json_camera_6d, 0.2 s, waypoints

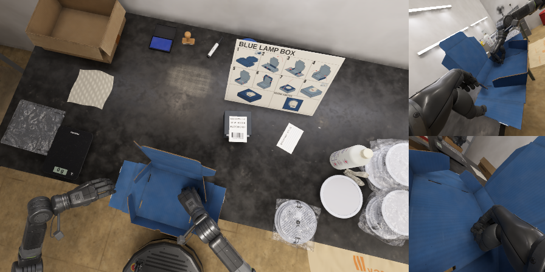R -84 263 1065, -13 3 99, -56 -83 -5, 0, tips 11 41 119, 21 48 125, 3 48 124, -13 50 122, -28 53 110. L -384 226 974, 41 3 91, -83 42 36, 50, tips 15 -14 125, 21 -79 125, 4 -80 125, -13 -79 121, -28 -82 109. Base. Camera 1113, 0 -23 -97
{"right": {"position": [-0.084, 0.263, 1.065], "rotation": [-0.821, 0.558, -0.124, -0.556, -0.830, -0.051], "gripper": 0.000, "thumb": [0.011, 0.041, 0.119], "index": [0.021, 0.048, 0.125], "middle": [0.003, 0.048, 0.124], "ring": [-0.013, 0.050, 0.122], "little": [-0.028, 0.053, 0.110]}, "left": {"position": [-0.384, 0.226, 0.974], "rotation": [0.375, 0.907, -0.194, -0.833, 0.421, 0.359], "gripper": 0.050, "thumb": [0.015, -0.014, 0.125], "index": [0.021, -0.079, 0.125], "middle": [0.004, -0.080, 0.125], "ring": [-0.013, -0.079, 0.121], "little": [-0.028, -0.082, 0.109]}, "base": [0.000, 0.000, 0.000]}

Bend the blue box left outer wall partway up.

{"right": {"position": [-0.083, 0.266, 1.074], "rotation": [-0.821, 0.555, -0.132, -0.556, -0.831, -0.038], "gripper": 0.000, "thumb": [0.010, 0.039, 0.120], "index": [0.021, 0.047, 0.125], "middle": [0.002, 0.050, 0.126], "ring": [-0.013, 0.050, 0.122], "little": [-0.028, 0.053, 0.109]}, "left": {"position": [-0.407, 0.266, 0.980], "rotation": [0.448, 0.872, -0.197, -0.744, 0.486, 0.459], "gripper": 0.050, "thumb": [0.015, -0.015, 0.125], "index": [0.021, -0.079, 0.125], "middle": [0.004, -0.079, 0.126], "ring": [-0.013, -0.079, 0.121], "little": [-0.028, -0.081, 0.109]}, "base": [0.000, 0.000, 0.000]}
